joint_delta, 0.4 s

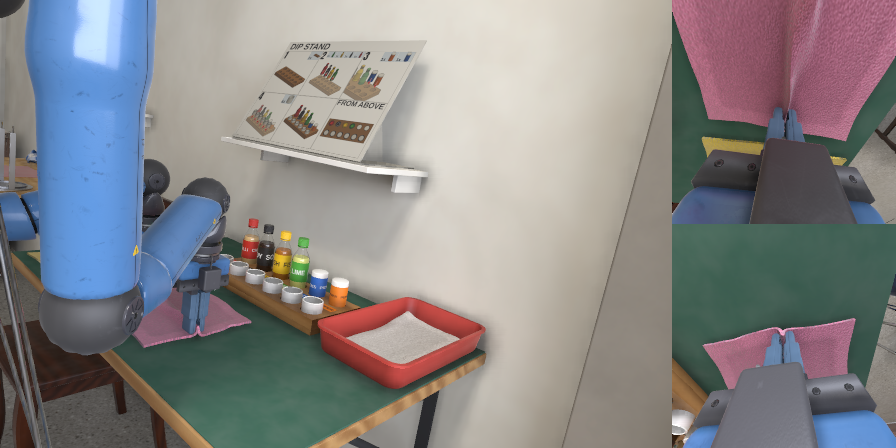R joints -37 -3 114 0 -111 128, 343 -19 17, 0 0 -100, -100 2 0, 7. L joints -6 -12 123 0 -109 -86, 352 189 17, 2 0 -100, -100 3 -2, 7. Torso joints 682. Base. Camera -108 -700 384, 74 64 -19, 67 -73 15

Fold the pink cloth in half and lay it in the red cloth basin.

R491478620454523487499 L507483614504517495500 B500500500
